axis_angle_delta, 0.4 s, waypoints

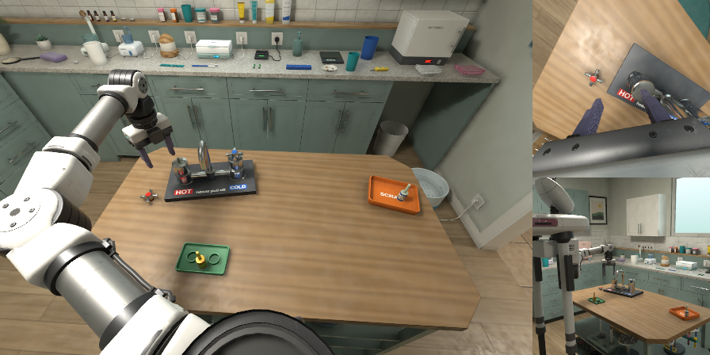R 812 271 997, 1 0 -100, 71 -70 1, 66. Base. Head -4 46. Camera 250 -6 1460, 70 -5 -72, -8 -100 0

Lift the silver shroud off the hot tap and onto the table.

position: 2.3 -4.1 -2.9; rotation: 0.03 0.05 -1.00 0.9
base: 0.0 0.0 0.0
